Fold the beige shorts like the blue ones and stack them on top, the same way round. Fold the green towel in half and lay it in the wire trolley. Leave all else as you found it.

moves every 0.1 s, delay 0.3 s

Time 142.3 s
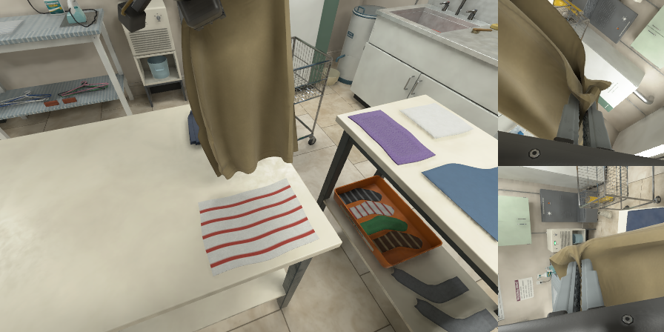C548 R507516379484548586538584461005e575480301 L480526370509540591462417540007e421478286 E495548

hold
hold
hold
hold
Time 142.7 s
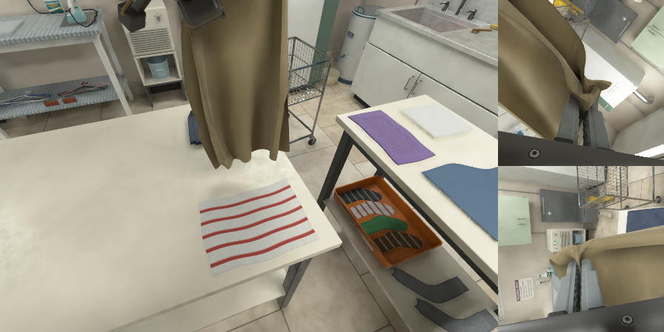C548 R507516379484548587538584461005e575480301 L480526370509540591462417540007e421478286 E495548

hold
hold
hold
hold
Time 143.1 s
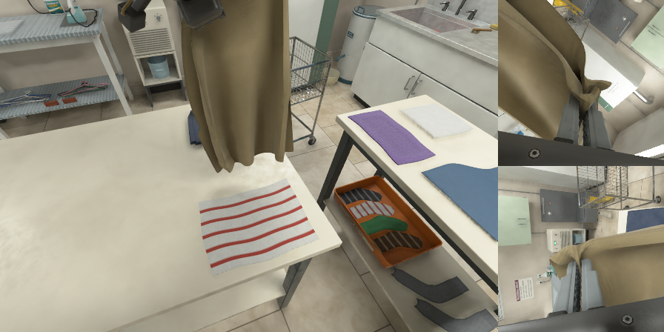C548 R507516379484548587538584461005e575480301 L480526370509540591462417540007e421478286 E495548

hold
hold
hold
hold
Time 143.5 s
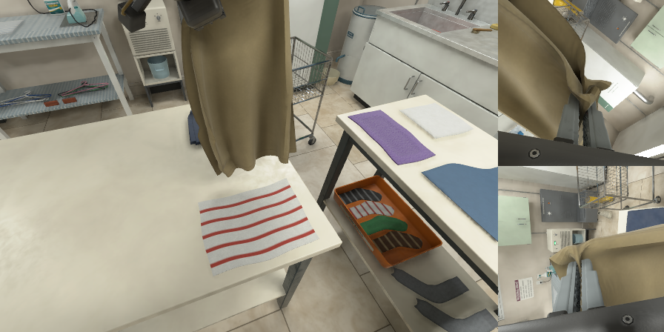C548 R507516379484548586538584461005e575480301 L480526370509540591462417540007e421478286 E495548

hold
hold
hold
hold
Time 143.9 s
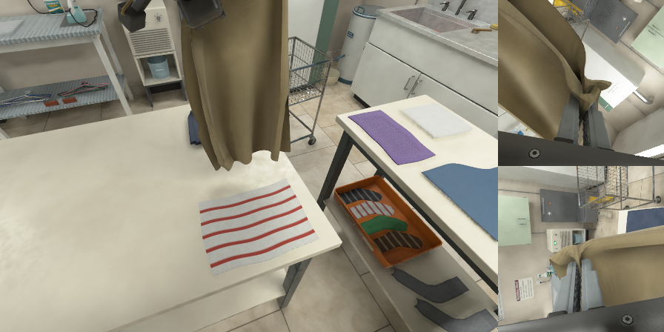C548 R507516379484548587538584461005e575480301 L480526370509540591462417540007e421478286 E495548

hold
hold
hold
hold
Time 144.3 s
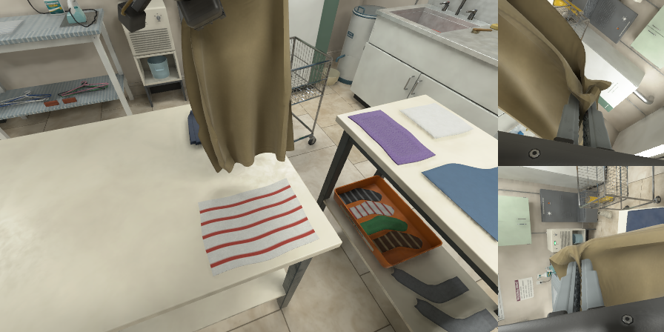C548 R507516379484548587538584461005e575480301 L480526370509540591462417540007e421478286 E495548

hold
hold
hold
hold
